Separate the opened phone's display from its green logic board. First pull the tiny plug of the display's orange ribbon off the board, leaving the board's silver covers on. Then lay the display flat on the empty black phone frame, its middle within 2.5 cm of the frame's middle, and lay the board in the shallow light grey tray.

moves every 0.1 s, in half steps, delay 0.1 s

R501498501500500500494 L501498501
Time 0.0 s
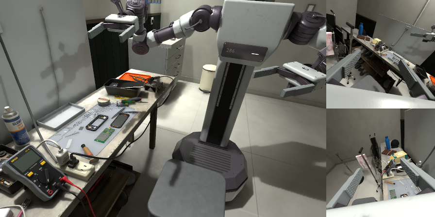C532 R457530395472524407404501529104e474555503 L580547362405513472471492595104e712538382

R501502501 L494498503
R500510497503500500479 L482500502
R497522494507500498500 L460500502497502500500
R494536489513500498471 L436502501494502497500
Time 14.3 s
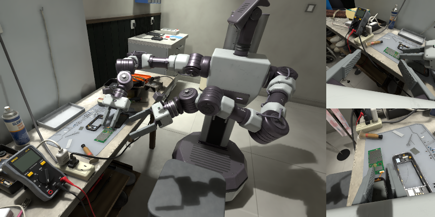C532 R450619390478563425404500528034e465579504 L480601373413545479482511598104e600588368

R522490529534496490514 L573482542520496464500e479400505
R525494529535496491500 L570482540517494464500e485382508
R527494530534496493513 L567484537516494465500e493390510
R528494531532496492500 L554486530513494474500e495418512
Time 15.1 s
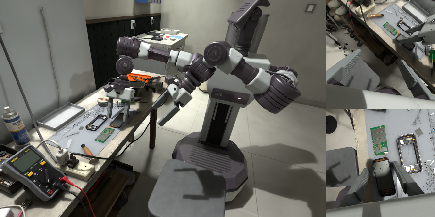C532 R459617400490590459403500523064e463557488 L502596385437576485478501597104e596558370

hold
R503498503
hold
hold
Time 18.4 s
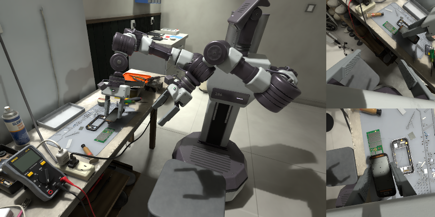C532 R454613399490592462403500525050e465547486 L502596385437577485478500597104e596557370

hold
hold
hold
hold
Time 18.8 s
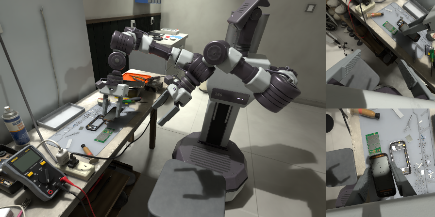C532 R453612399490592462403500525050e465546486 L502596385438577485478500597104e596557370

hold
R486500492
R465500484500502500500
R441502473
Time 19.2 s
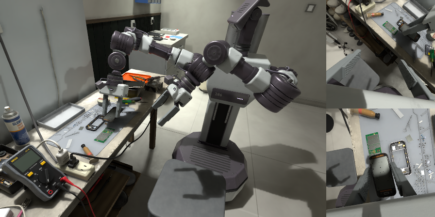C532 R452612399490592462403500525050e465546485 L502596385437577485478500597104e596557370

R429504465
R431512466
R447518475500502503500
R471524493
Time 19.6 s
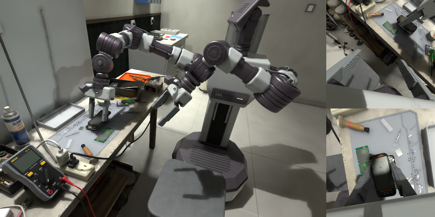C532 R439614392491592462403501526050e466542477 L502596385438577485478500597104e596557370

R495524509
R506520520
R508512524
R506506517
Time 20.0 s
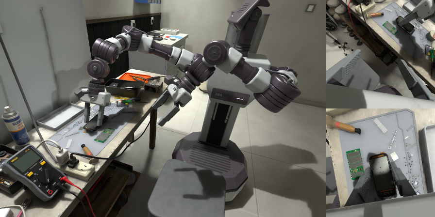C532 R435619393489592463404500527050e465544476 L502596385438577485478500597104e596557370

R503504508
R503502503501500499500
R503500503501500499510
R503500503500500500507
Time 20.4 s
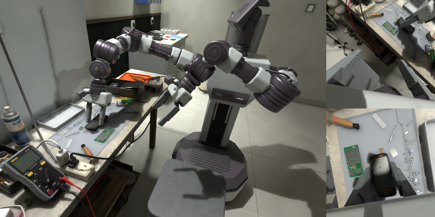C532 R436620394489592462404500527050e465545478 L502596385437577485478500597104e596557370

hold
hold
hold
hold
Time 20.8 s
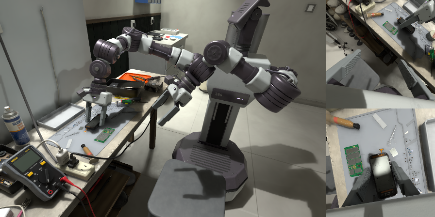C532 R436620395489592462404500527057e465546479 L502596385437577485478500597104e596557370

R501500501
hold
R501496501501500499503
R504490501
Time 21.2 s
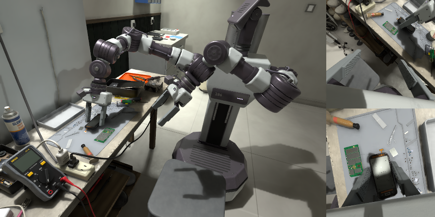C532 R436620395489592462404500527057e465545479 L502596385437577485478500597104e596557370

R508478497500500500500
R518470489499500501500
R533476476496500502500
R549488464493500502500
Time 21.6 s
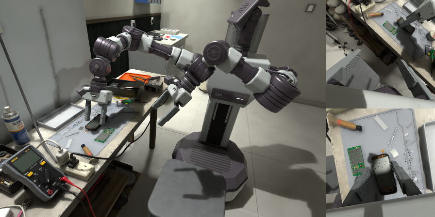C532 R437617394490592462404500527060e465543478 L501596385438577485478500597104e596557370

R559496457493500502500
R559498457493498502497e501498479
R547498467493498502500e499502480
R530498479e499502486
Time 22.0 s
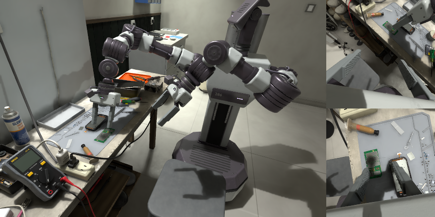C532 R447615385488590458404500527059e466542475 L502596385438577485478500597104e596557370

R517498491
hold
hold
hold
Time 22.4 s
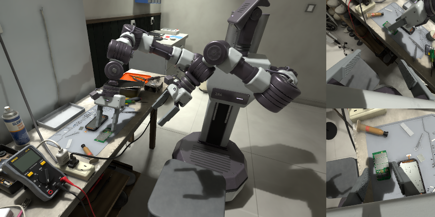C532 R451616382488589457404500526057e466542474 L502596385438577485478500597104e596557370

hold
R500506500500502500500
R500516500499504501500
R500526500499506501500
R500528500
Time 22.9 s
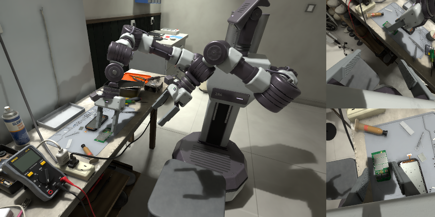C532 R451618382487589456404500528057e466542473 L502596385437577485478500597104e596557370

R501522501500504500500
R501512501500502500500
R501504501
hold
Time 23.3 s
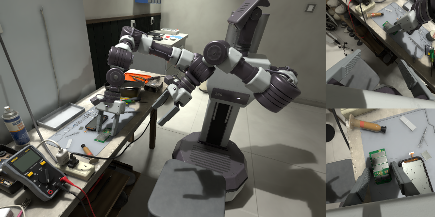C532 R451622382486589456405500530056e465544473 L502596385437577485478500597104e596557370

hold
R501504501500500500490
R501504501500500500490
R501504501500500500490
R501502501500500500490
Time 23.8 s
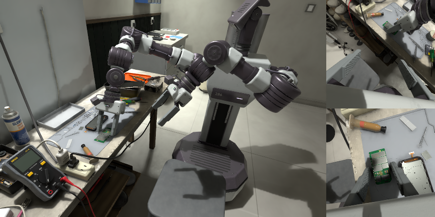C532 R451622382486589456405500530050e465544473 L502596385437577485478500597104e596557370

R503500500500500500490
hold
hold
hold
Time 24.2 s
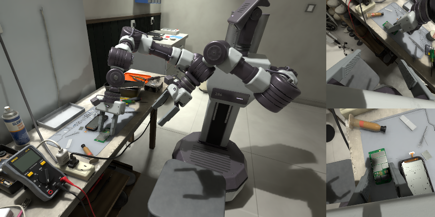C532 R451622382486589456405500530043e465544473 L502596385438577485478500597104e596557370

R501500501500498500504
hold
hold
hold
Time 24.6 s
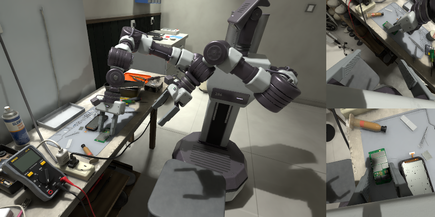C532 R451622382486589456404500530043e465545473 L502596385437577485478500597104e596557370

hold
R501490501
R500480503
R490462507
R478450512
R454450523500502500500
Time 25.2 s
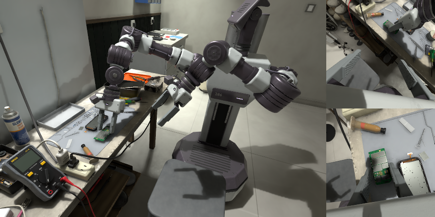C532 R450620382487589456404500529043e465543474 L501596385438577486478500597104e596557370

R435456532501504501500
R417468540501510501500
R407480545501514501500e496512510
R400488549500518500500e495514506
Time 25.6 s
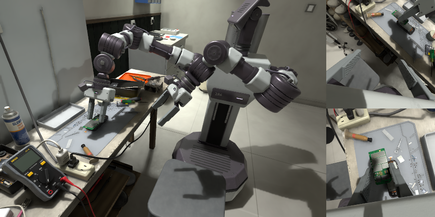C532 R437611388485589457405500532043e466542478 L502596385437577485478500598104e596557370

R397494552500520500500
R400494549500518503500
R408494546500518503500
R431494534500514503500
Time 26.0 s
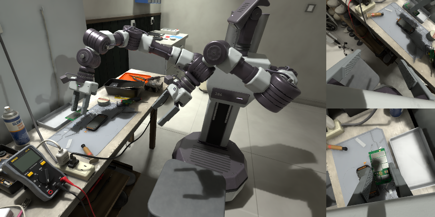C532 R417609399481589459410501544043e465544479 L501596385437577485478500597104e596557370

R454494523501510501500
R478496512
hold
R503498500499500501500
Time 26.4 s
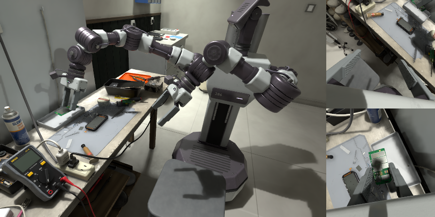C532 R406609404477589461414500550043e465543476 L502596385437577485478500597104e596557370

R504498501
hold
hold
hold
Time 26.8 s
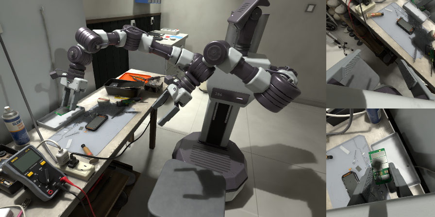C532 R406609404477589461413500550043e465543477 L502596385438577485478500597104e596557370

R492502506
R481508512500498500500
R468516520
R464524524500498500500
R472534518
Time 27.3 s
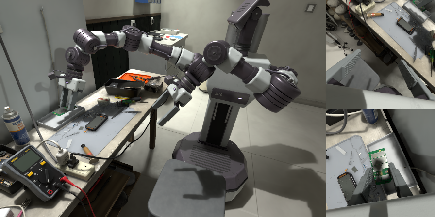C532 R402611406478589460413500549043e465544475 L502596385437577485478500597104e596557370

R485538511
R496534504
R502526504
R503516503
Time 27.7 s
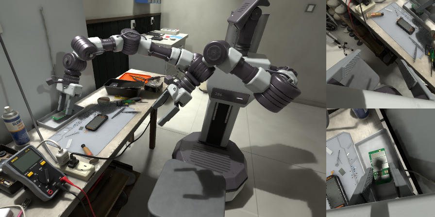C532 R397618408478589460413500549043e464548474 L501596385438577485478500597104e596557370

R504508501500498500500
hold
R504498501500500500510
R503496503500500500508
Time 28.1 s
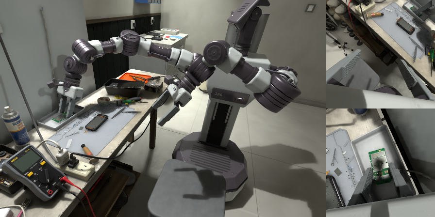C532 R397621408478589460412500548043e463549474 L502596385437577485478500597104e596557370

R503494503
hold
hold
hold
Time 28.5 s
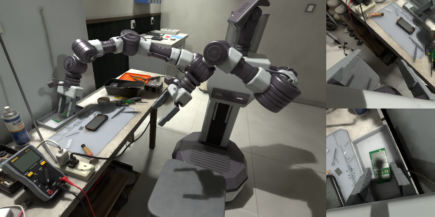C532 R398621408478589460412500548051e464549474 L502596385437577485478500597104e596557370

hold
hold
hold
hold
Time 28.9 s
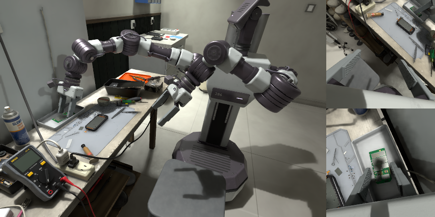C532 R398621408478589460412500548051e464549474 L502596385438577485478500597104e596557370

R503496503
hold
hold
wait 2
R504492501
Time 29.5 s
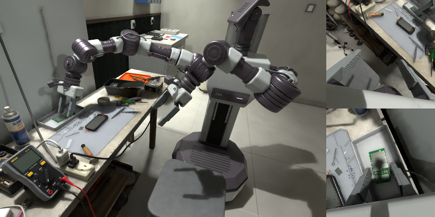C532 R398621409478589460412500548051e464549475 L502596385437577485478500597104e596557370

R504484501500500500504
R506470503
R510454504500500500510
R527440512e506484520
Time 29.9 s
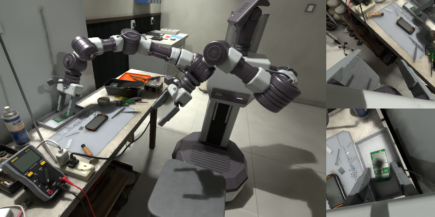C532 R398617409478589460412500548056e464547475 L502596385438577485478500597104e596557370

R545434519500500500512
R565432530
R579434535500500500515
R586436536e513490572
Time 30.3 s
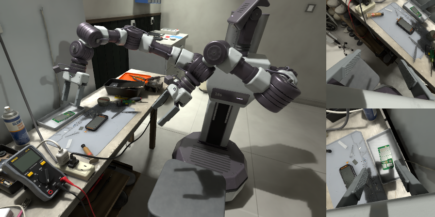C532 R408604413478589460412500548073e465544483 L502596385437577486478500598104e596557370

R581444533500500500509e518478557
R562456527e520470543
R542472520e515476525
R522486512
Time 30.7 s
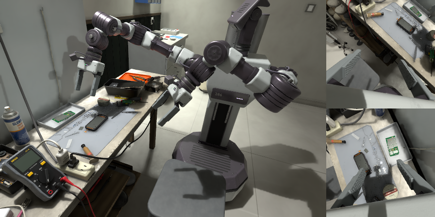C532 R421594418477589460413500548085e469541496 L502596385437577486478500598104e596557370

hold
hold
hold
hold
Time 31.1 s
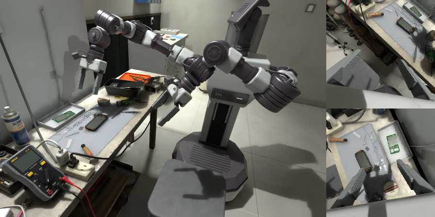C532 R423593419478589460413500548085e470540498 L501596385438577486478500597104e596557370

hold
hold
hold
hold
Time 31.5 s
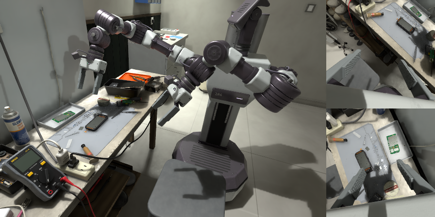C532 R423593419478589460413500548085e470540498 L502596385437577485478500598104e596557370

hold
hold
